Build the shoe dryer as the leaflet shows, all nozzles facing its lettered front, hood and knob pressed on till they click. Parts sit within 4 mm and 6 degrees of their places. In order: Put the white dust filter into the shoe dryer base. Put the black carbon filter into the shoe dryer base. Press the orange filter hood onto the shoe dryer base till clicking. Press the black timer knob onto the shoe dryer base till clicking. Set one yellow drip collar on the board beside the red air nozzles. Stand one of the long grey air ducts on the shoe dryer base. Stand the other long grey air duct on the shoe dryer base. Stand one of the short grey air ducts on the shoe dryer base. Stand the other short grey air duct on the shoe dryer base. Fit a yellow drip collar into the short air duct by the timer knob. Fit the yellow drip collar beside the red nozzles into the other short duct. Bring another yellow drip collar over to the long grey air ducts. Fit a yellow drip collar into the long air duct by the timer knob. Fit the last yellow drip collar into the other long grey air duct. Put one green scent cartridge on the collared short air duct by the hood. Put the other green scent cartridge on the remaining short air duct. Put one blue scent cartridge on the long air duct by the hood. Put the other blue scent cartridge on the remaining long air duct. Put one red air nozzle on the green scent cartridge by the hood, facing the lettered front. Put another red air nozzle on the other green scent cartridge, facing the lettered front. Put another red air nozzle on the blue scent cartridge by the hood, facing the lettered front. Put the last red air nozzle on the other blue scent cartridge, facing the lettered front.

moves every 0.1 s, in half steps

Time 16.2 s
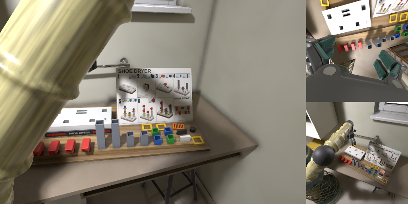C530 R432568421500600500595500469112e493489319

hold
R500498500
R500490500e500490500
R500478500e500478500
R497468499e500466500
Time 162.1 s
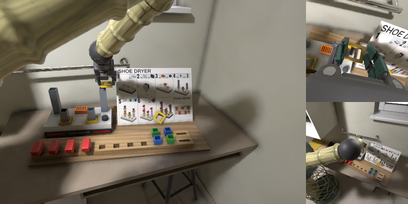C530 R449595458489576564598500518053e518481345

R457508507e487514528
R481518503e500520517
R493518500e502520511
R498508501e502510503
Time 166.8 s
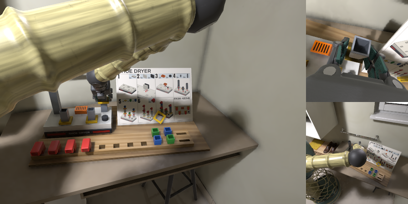C530 R443620459488575565598500518053e521506355

R499554498e500546514
R499552498e502544511
R500540500
R499526498502498499510
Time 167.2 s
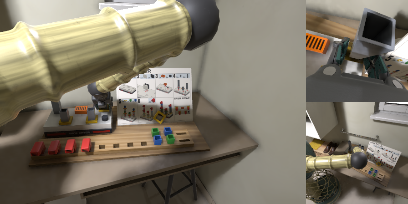C530 R443632459488575565598500518053e521515357

R499512498502498499509
R500502500500500500500
hold
hold
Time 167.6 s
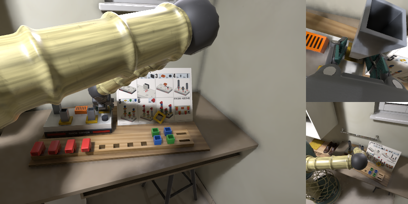C530 R443633459488575566598500518062e522517357

hold
R497484499
R497462499
R500436500
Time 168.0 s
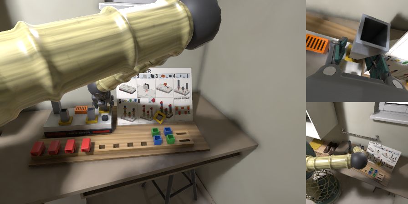C530 R443628459488574566598500518062e522514357

R500416500
R498398501e487406480
R499394498497500499504e482394476
R504392492494502499500e475388471
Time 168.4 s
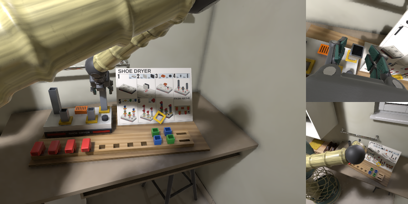C530 R444606459488575565598500518066e520495352

R515398483493504500500e473384463
R530418463490506499500
R547444444489508498500
R560482431487508499500
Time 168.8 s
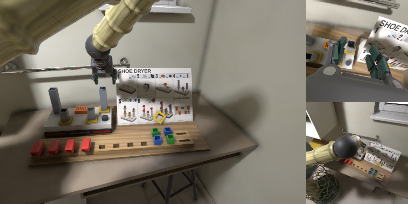C530 R449591451491579561599500515066e517474341

R571512426487508499500
R580528432487508499500
R588532441484508498500
R597532454484508498500
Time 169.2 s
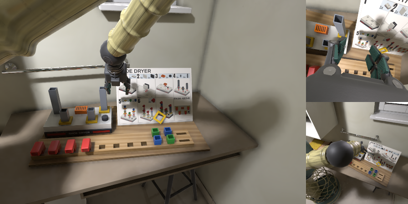C530 R469596435495585553600501508066e522470328

R600530469486508497500
R604528483486508497500
R607526491487508499500e497494492
R606524496487508499500e511510488
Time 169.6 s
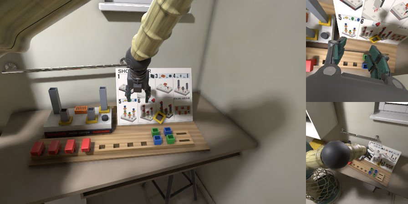C530 R492602432498589545600501503066e522468323

R600526495486508497500e524528486
R584530496489506498500e525534490
R564532498494504499500e519532497
R536530500496504498500e511524505
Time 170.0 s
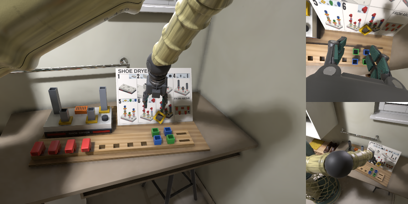C530 R509609431500592539600500499066e528475320

R517522500e504514509
R506514501e499506510
R500508500e499502506
Re499500503
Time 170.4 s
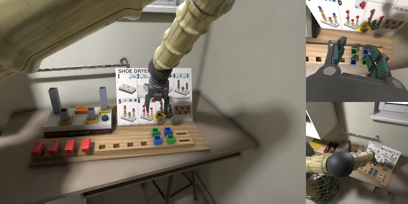C530 R511612431501592538600500498066e528477322

hold
hold
hold
hold
R508510509499500506500
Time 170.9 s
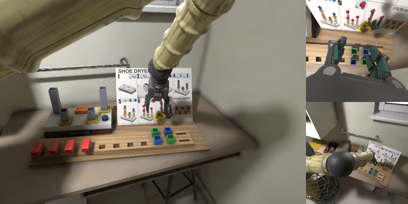C530 R511612431501592538600500498066e528477322

R518522519496500512500
R525536529491500523500
R530540533488500532500
R531542532489500537500
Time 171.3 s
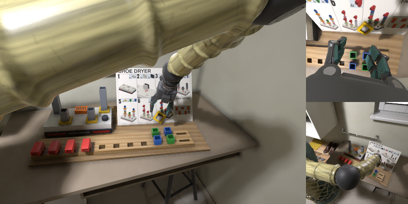C530 R517620438483594531598519497066e537495321

R528540531489502537500
R525540534489502537500
R522542536489500537500
R516546535489500534500
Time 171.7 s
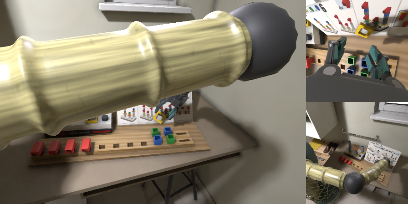C530 R522629445458588522589545493066e540517326

R511548534490502531500
R500544529495502521500
R491538523
R490526514500500500500
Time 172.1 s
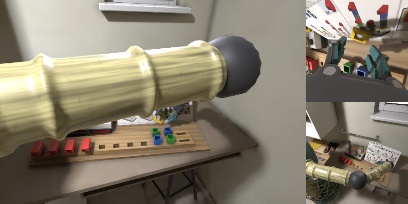C530 R523638451447583519583555491066e537531336

R490516509
R493510504
hold
hold
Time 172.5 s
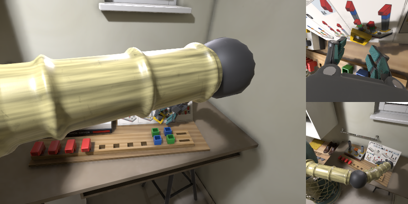C530 R522640452447583519583555491066e536532338

hold
R498498501
hold
R498498501
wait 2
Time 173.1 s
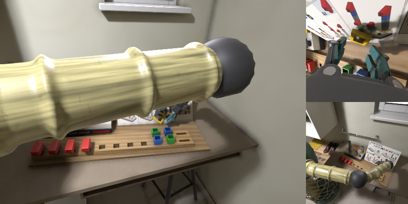C530 R522640452447583519583555491066e536532338

R493506504502506496500e504504492
R487512509506512494500e506502491
R486514507504510495500
R490514509502506496500
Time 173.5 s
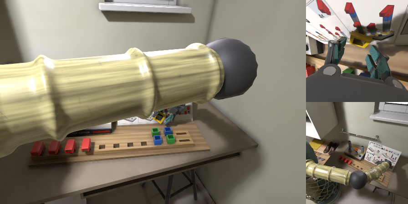C530 R520642453451584524584553487066e536532337

R490514509
R493510507
R496502505
hold
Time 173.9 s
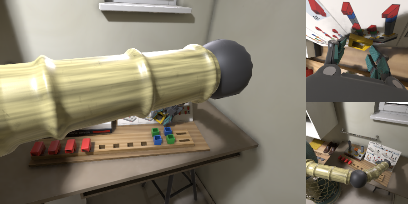C530 R519645455452584524584552486066e535533339

R498498501500500500479
hold
hold
hold
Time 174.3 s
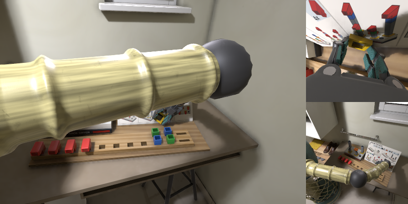C530 R518645455452584524584552486053e535533339

hold
hold
R497498499500500500490
R499498498
R504490492
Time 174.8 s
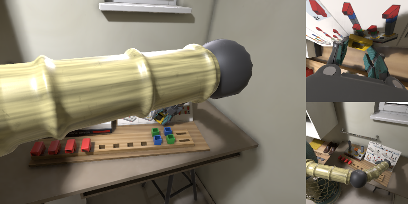C530 R518645455452584524584552486053e535533339

R508478483
R507460471
R503444462498502501500
R477432462492506503500
